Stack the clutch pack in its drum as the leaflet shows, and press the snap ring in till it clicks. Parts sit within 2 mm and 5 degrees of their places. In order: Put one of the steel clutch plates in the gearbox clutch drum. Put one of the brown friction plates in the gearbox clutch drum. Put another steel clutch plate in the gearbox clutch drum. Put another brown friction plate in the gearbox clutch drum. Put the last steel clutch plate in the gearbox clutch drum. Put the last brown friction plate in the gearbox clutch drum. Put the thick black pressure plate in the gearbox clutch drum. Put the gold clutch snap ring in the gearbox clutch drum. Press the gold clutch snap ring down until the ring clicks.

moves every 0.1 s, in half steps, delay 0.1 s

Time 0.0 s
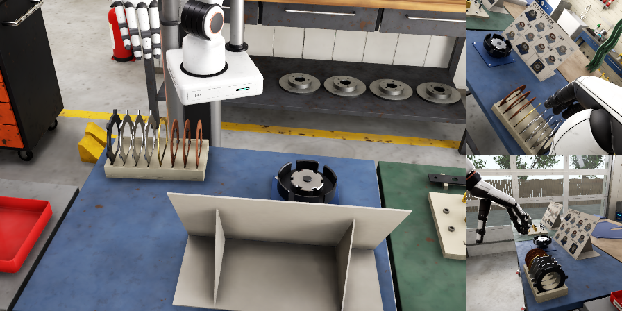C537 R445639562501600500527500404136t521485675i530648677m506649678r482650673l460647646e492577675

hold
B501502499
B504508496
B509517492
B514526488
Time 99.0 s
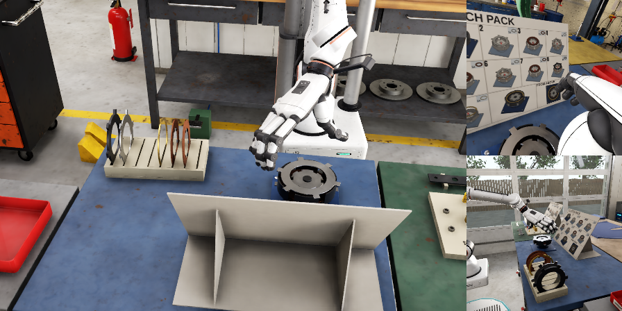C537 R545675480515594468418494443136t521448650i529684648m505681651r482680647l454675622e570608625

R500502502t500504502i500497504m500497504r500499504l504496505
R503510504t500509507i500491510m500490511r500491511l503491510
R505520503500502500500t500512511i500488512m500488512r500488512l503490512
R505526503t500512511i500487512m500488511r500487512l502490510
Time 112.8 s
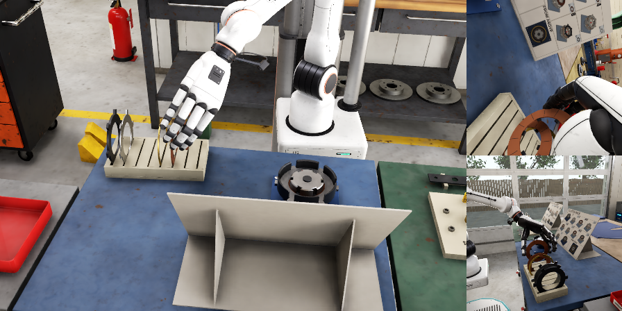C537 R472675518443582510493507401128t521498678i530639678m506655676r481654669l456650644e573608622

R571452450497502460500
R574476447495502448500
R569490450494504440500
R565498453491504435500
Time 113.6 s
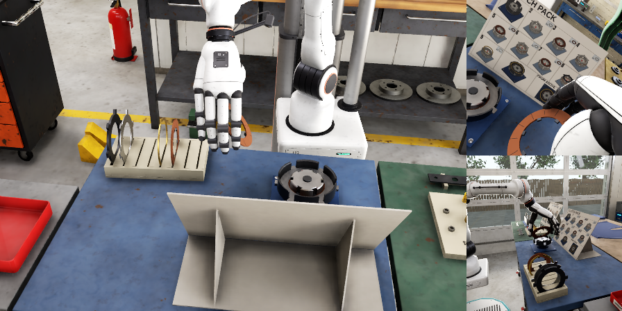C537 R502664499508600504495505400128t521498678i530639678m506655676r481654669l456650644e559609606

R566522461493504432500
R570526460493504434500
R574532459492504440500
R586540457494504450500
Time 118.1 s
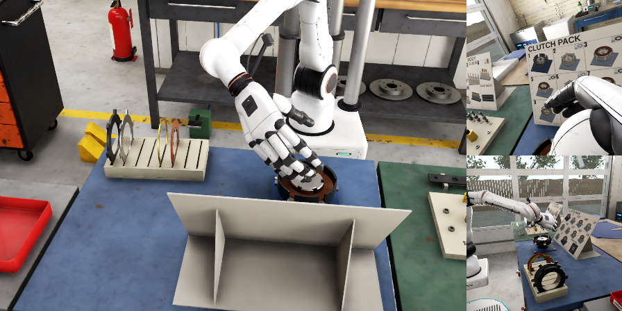C537 R545664481580560497495503400136t521482675i530648677m506651677r482652671l460647646e554611597

hold
hold
Ri499502499m500490501r500498501
R500498502t500501500i496501499m500454492r500469502l501490504
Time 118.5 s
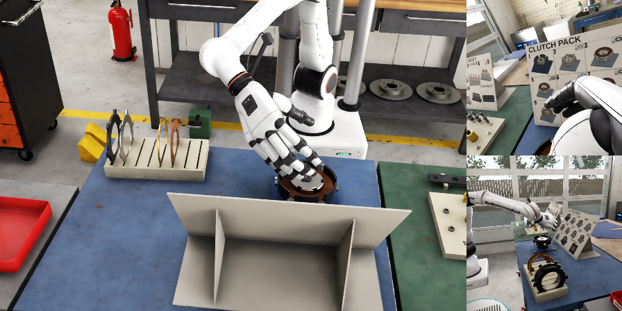C537 R545664481580559497495503400136t521482675i530648677m506651677r482652671l460647646e554611597

Ri493501499m501422463r501424480l503452506
Rt500501501i493502499m503431439r503416444l509415477
Rm505463447r503446426l508426442
Rm502490469r502482452l505465436
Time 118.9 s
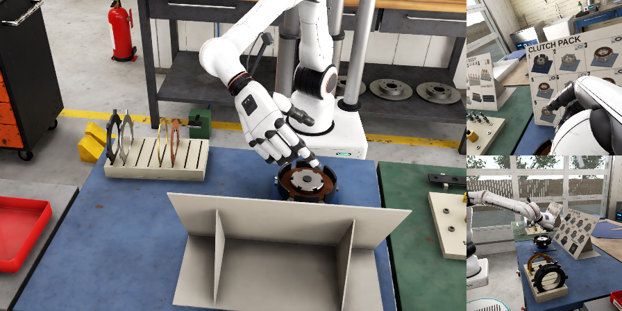C537 R545664481580559497495503400102t521483675i522647677m509567627r484564631l467571638e554611597

Rm500497487r501497484l501494467
Rr500500497
Rm500500497r500500497l501500497
hold
Rr500500497
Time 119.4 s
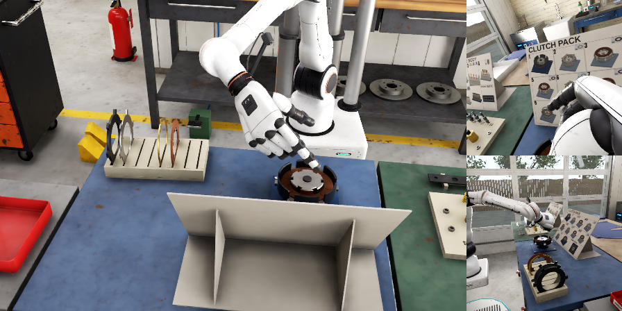C537 R545664481580559497495503400100t521484675i521648676m509562606r486557598l470554588e554611597

Rt500502501i500493502r500501496l500501497
R492492501505502503500t500507502i500487502l500501498
R482482501511506506500t500512501i500484501
R466470504518508511500t500513501i500489500
R452464504523512514500i500490500
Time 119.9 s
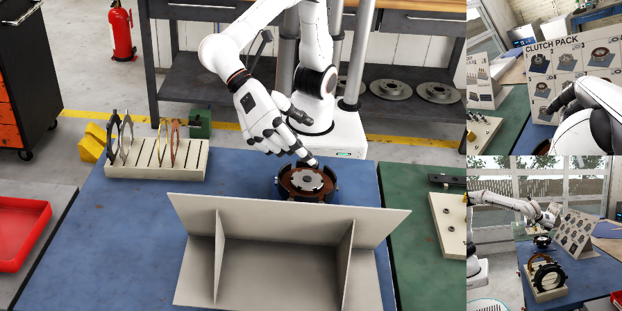C537 R543662481579561498493507400087t521490677i521634678m509562605r486557594l470556585e554611597

R442464504527516518500i500489500
R440468504525516518500t500503498i500489500
R436472505523518518500t500509500i500490500
R434478507523518518500t500511500i500489500
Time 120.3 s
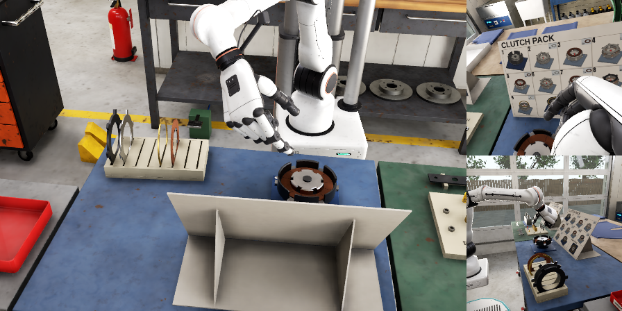C537 R531655482571570502480524405069t521501677i521620678m509562605r486557594l470556585e552612595

R435480509521520517500t500511500i500489500
R435484509519520517500t500510500i500488500
R435488511517520517500t500510500i500487500
R433492513517520517500t500510500i500487500
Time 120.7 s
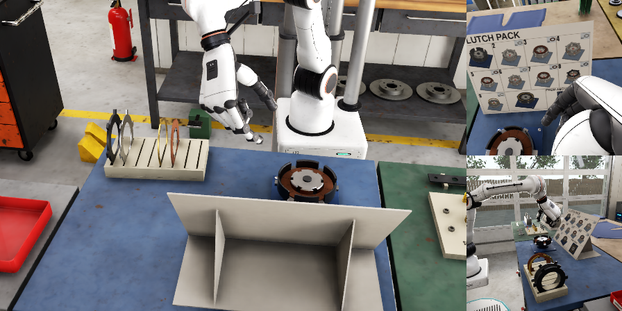C537 R516652483563578504462535414049t521514677i521606678m509562605r486557594l470556585e548614591

R432494517515522516500t500511500i500487500
R434496517513522516500t500511500i501486500
R434496519513522516500t500512500i500493500
R435498521513522516500t500512500i500495500
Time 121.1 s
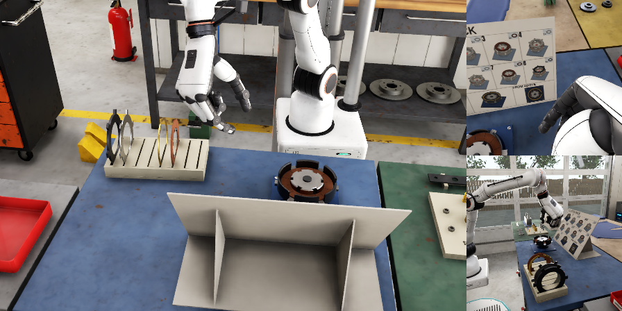C537 R500651486554584503444538427027t521528677i522590679m509562605r486557594l470556585e544616588

R433500523511524516500t500512500
R435502525511524514500t500513500
R436504527511522514500t500503499i501496499
R436506527509522517500t501512496i502486495m500500497r500500497l501500497
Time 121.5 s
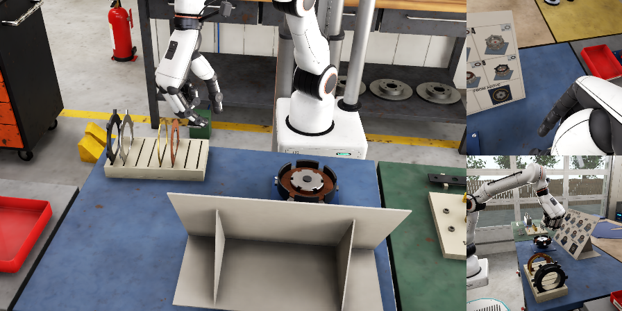C537 R485651491545589501428537442009t522543677i522585679m509562605r486557594l470556585e542617586

R438504529507522517500t500504500i500500499m500500501r500499500l501500500
R440504530507522515500i499505501m500500501r500500501l500500501
R438508532507522515500
R439508534507522517500
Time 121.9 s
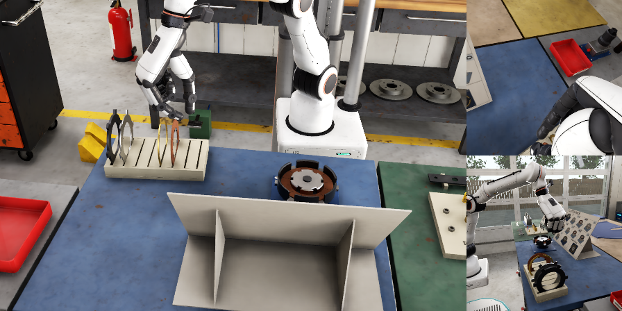C537 R470653496535594500415531457001t522549676i523581677m509562606r486557594l470555584e540618586

R441508536507522517500
R441508538507522517500
R441510538505522515500
R442510540505522515500
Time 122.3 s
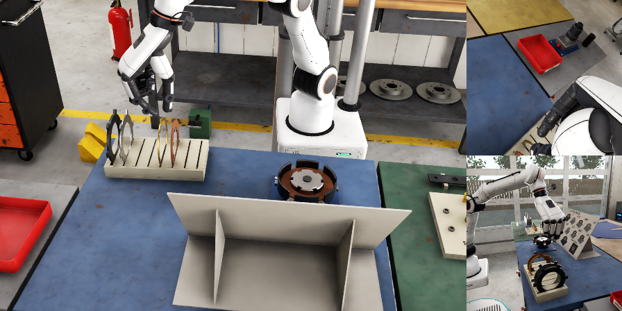C537 R457655503525597499407524472002t522549677i522583678m509562606r486557594l469556585e539618587

R446510539505522517500
R446510541505522517500
R446512543505522517500
R448512543503522518500
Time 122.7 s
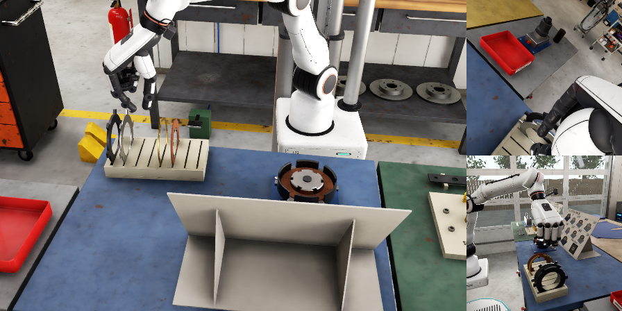C537 R442658512513599499401512491002t522549677i522583678m509562606r486557594l469556585e539617589

R459510535503516516500
R472508525502512512500
R484504515
hold
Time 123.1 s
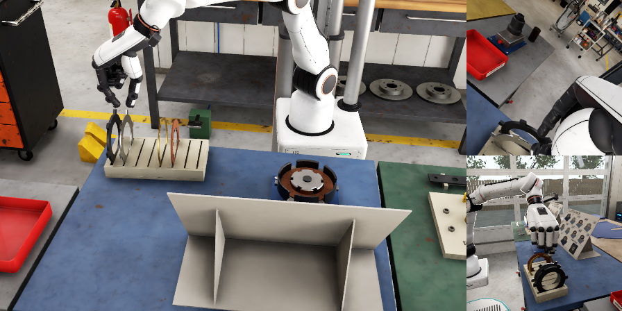C537 R431661520502600499400502505002t522549677i522583678m509562606r486557594l469556585e539617591

hold
hold
hold
hold
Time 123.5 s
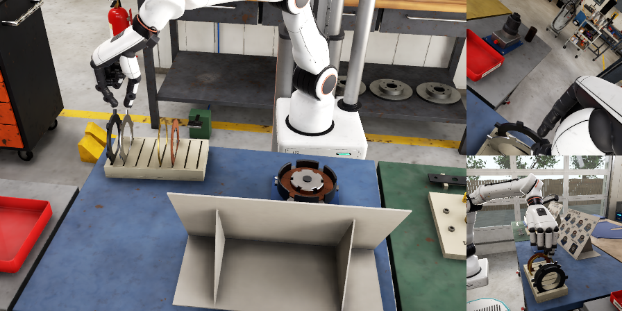C537 R430661520501600500400501505002t522549677i522583678m509562606r486557594l469556585e539617591

R504498501
hold
hold
hold
R508510499501504506500
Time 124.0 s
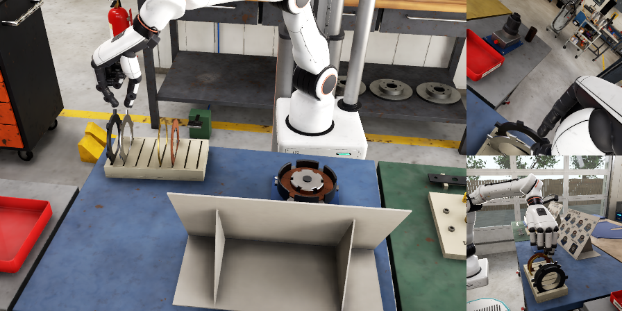C537 R431661520501600500400501505002t522549677i522583678m509562606r486557594l469556585e539617591

R512522498501508508500
R510534496501506506500
R504540499501504504500
R502538500
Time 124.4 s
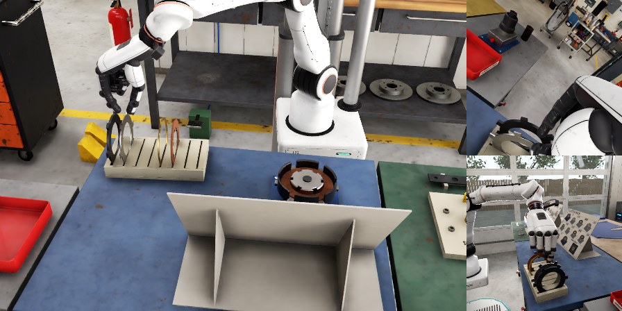C537 R432665520497600500400497509002t522549677i522583678m509562606r486557594l469556585e542615592

R500528502
R500518502
R500510502
R502504502
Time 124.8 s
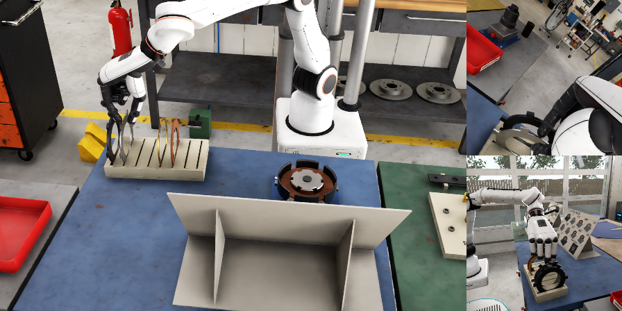C537 R432673520497600501401496510002t522549677i522583678m509562606r486557594l469556585e542615592

hold
hold
hold
R498498502t500504500i500498501
Rt500506500i501496501
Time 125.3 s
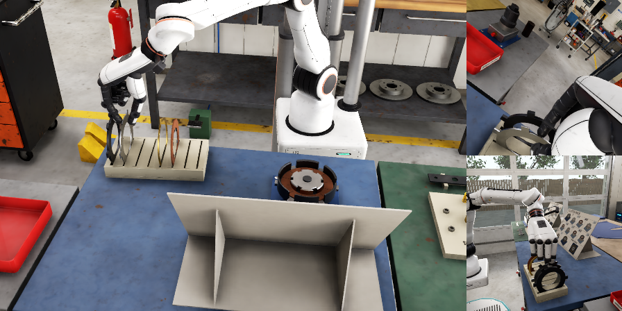C537 R432673520496600501401496510002t522549677i522583678m509562606r486557594l469556585e542615592

R498498500t500506500i501494500
Rt500506500i501492500
Rt499505500i500494500
Rt500506498i501492498m500500499r500500499l501500499
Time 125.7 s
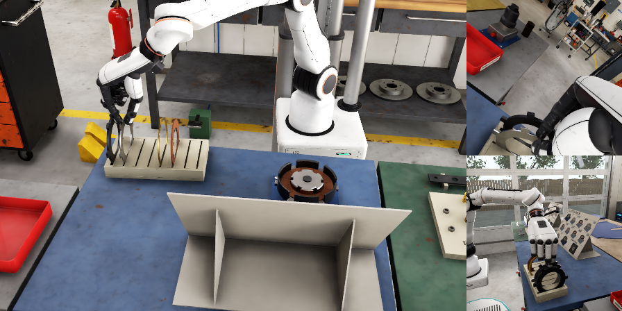C537 R431673520496600501401496510000t522556677i523578679m509562606r486557594l469556585e542615592

Rt501517493i503482492m500500496r500500496l501500497
Rt503529487i505473487m500499495l501501496
R502498502t504532486i506472486m500500495r500500496l501501496
Ri505470486m500500495r500500496l501501496
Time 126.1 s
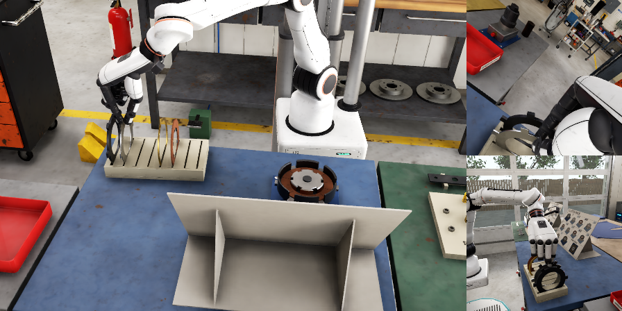C537 R431674520496600501401496510000t522558676i524575678m509562602r486557591l470556582e542615592

Rm500500496r500500496
Rm500500496r500501496l500501497
Rt503529488m500500496r500501496l500501497
Rm500500496r500501496l500501497
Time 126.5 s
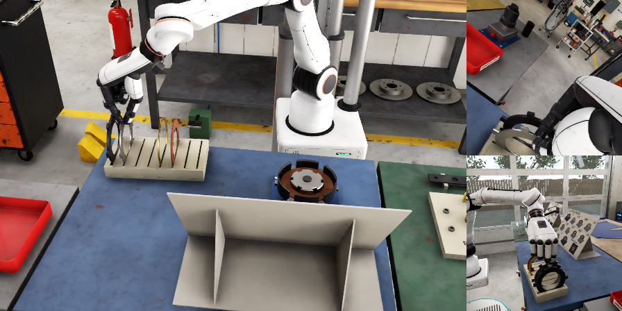C537 R431674520496600501401496510000t522559676i525575678m509562597r486557587l470557578e542615592

Rm500500496r500501496l500501497
hold
Rm500501497r499501497l500501498
hold
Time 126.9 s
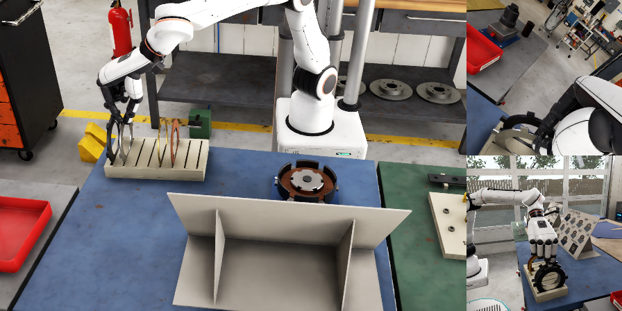C537 R431673520496600501401496510000t523559676i525575678m509562591r486558582l469559574e542615592

R502496502m500502498r499502498
R502492502
R502478502
R502462502
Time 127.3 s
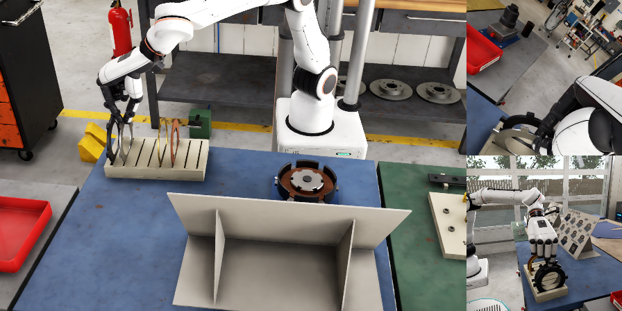C537 R431673520496600501401496510000t523559676i525575678m509564589r485560580l469560572e542615592

R502436502
R502414502
R502398502
R507400503
